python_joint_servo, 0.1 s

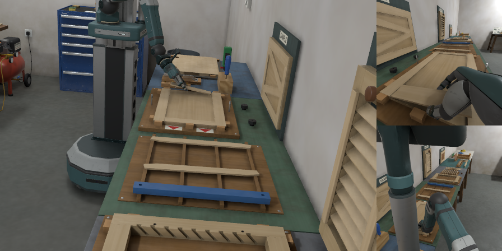R joints -48 59 97 -31 56, 481 524 43, -7 67 -74, 99 11 1, 25, tips 14 19 125, 15 74 125, 6 45 62. Torso joints 692. Base. Camera 2495 731 643, -92 -8 -37, -12 99 8
arm.servo_j([-0.840, 1.038, 1.699, -0.542, 0.979])
arm.gripper.move(0.025)
arm.move_thumb(0.014, 0.019, 0.125)
arm.move_index(0.015, 0.074, 0.125)
arm.move_middle(0.006, 0.045, 0.062)
torso.move(0.692)
base.move(0.000, 0.000, 0.000)

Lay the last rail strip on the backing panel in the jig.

arm.servo_j([-0.840, 1.063, 1.684, -0.551, 0.979])
arm.gripper.move(0.010)
arm.move_thumb(0.015, 0.031, 0.123)
arm.move_index(0.017, 0.062, 0.123)
